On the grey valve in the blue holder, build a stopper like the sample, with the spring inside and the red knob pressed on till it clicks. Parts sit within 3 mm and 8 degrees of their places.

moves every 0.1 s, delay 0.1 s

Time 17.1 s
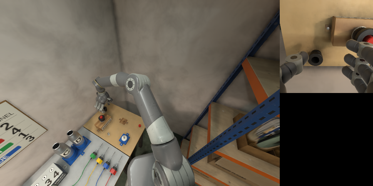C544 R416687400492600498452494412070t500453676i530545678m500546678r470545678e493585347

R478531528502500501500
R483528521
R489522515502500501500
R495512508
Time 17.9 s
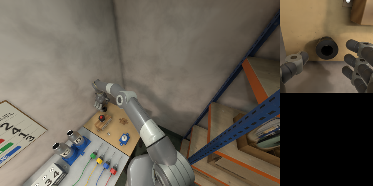C544 R406701412491600500452495412070t500453676i530545678m500546678r470545678e482606347

R499521499t500504500i500498500m500498500r500498500
R499523499t500501500i500499500m500499500r500499500
R500517501t500504500i500498500m500498500r500498500
R500510500t500499500i500499500m500499500r500499500
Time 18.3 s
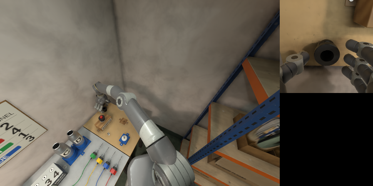C544 R406709412491600499452495412067t500454676i530545678m500545678r470545678e481612347

R500503500t500499500
hold
hold
R500500500t500504500i500496500m500496500r500496500
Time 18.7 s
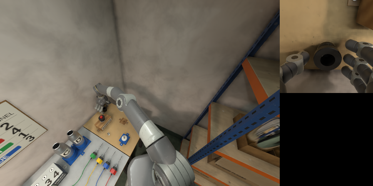C544 R406711412491600500452495412067t500454676i530544678m500544678r470544678e481613347

Rt500512500i500488500m500488500r500488500
Rt500512500i500488500m500488500r500488500
Rt500512500i500488500m500488500r500488500
Rt500501500i500487500m500497500r500487500
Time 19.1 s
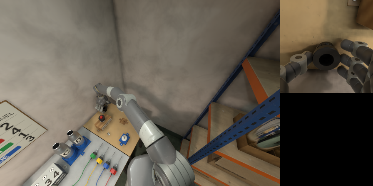C544 R406711412491600500452495412049t500463676i530532678m500535679r470532678e481613347

Rt500499500i500488500m500500499r500488500
Rt500506498i500501499m500496499r500501499
Rt500511497i500502498m500494498r500502498
R500499500t500514496i500501498m500492498r500501498
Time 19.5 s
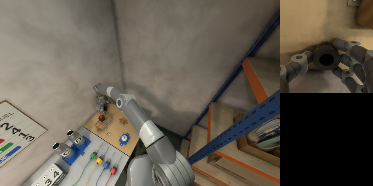C544 R406711412491600500452495412048t500465676i530526677m500536678r470526677e481613347

R502493499t500512497m500491498r500499499
R505485498m500488498r500499500
R514477493i500498500m500486498
R523473488r500499500
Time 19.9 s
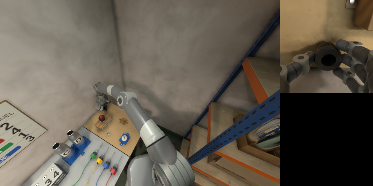C544 R409705410491600500452496412047t500467675i530525677m500538678r470525677e485604348

R532472484e536449505
R537474481
R540476478
R542478476
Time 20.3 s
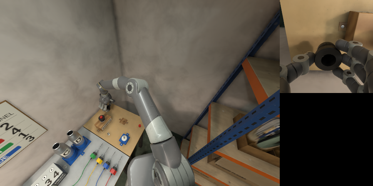C544 R424694402490600501452496412047t500467675i530525677m500538679r470524677e501581348

R543481473
R542484470
R540488467
R537492464
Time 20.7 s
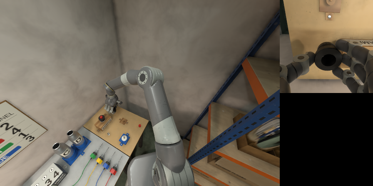C544 R442687389490600501452496412047t500467675i530525677m500538679r470524677e516563342

R534497460
R531499457
R526500454
R523501452
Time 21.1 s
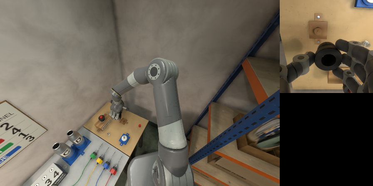C544 R456686370490600501452496412047t500467675i530525677m500538679r470524677e524550332

R521501451
R518501450
R515502451
R514502452
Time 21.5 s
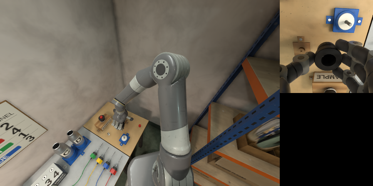C544 R464687348491600500452496412047t500467675i530525677m500538679r470524677e526541320

R511501461
R508500472
R504501485
hold
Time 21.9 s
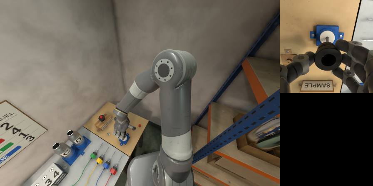C544 R468687335491600500452496412047t500467675i530525677m500538679r470524677e525536313

hold
hold
R501506501498500501500
R502512502496500502500
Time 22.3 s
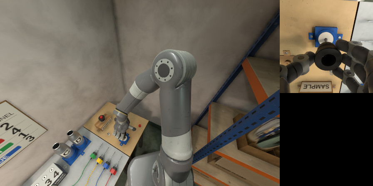C544 R468688335490600499452494412047t500467675i530525677m500538679r470524677e526537315

R501514502
R500512500
R500509499
R500507500
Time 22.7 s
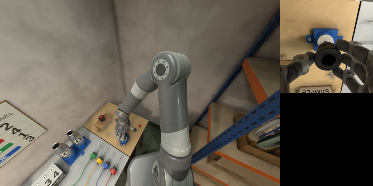C544 R468694335489599496452491412047t500467675i530525677m500538679r470524677e525541321

R501506500
R501508500t500509499i500497499m500486497
R500512500
R500515500
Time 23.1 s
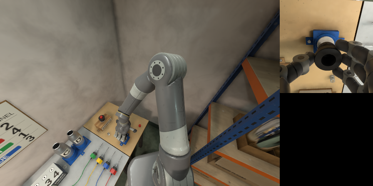C544 R468698335489599496453491412047t500467676i530524677m500538679r470524677e522543323

R500515500
R500512500
R500508500
R500504500
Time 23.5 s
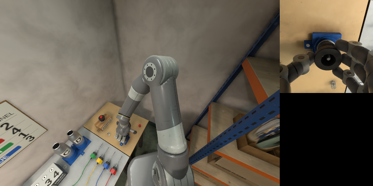C544 R468704335489599496453491412047t500467676i530524677m500537679r470524677e518546326

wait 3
Rt500505499i500499500m500493499
Rt500501500i500499500m500499500
Rt500498500i500502500m500501500r500502500
Rt500497500i500503500m500503500r500503500
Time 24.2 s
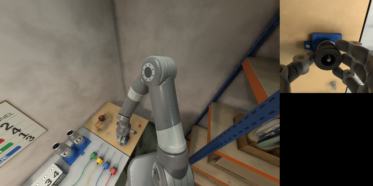C544 R468704335489599496452492412049t500466676i530525677m500539679r470524677e517546326

Rt500496500i500504500m500504500r500505500
Rt500493500i500512501m500507500r500512501
Rt500488499i500517501m500511499r500517501
Ri500515501m500506499r500515501
